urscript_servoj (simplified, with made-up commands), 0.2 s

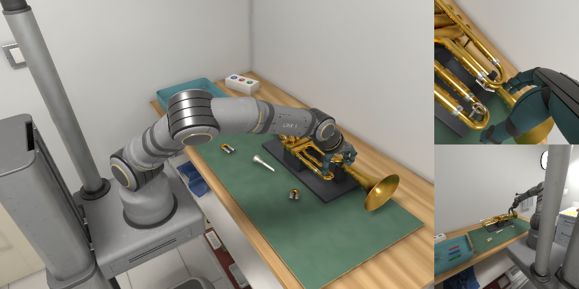R joints 66 42 55 95 -39 26 2, 558 -173 140, 0 0 -100, 100 -2 0, 71, tips 13 -3 104, 19 81 105, 6 81 105. Torso joints 580. Base. Camera -10 -626 747, 33 73 -60, 88 -47 -8
servoj([1.1592, 0.7377, 0.9671, 1.6594, -0.6860, 0.4602, 0.0320])
rq_move(31)
set_thumb([0.013, -0.003, 0.104])
set_index([0.019, 0.081, 0.105])
set_middle([0.006, 0.081, 0.105])
set_torso([0.580])
set_base([0.000, 0.000, 0.0000])

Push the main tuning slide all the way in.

servoj([1.1548, 0.7347, 0.9656, 1.6627, -0.6858, 0.4591, 0.0360])
rq_move(30)
set_thumb([0.012, -0.002, 0.104])
set_index([0.020, 0.080, 0.105])
set_middle([0.005, 0.081, 0.105])
set_base([0.000, 0.000, -0.0002])
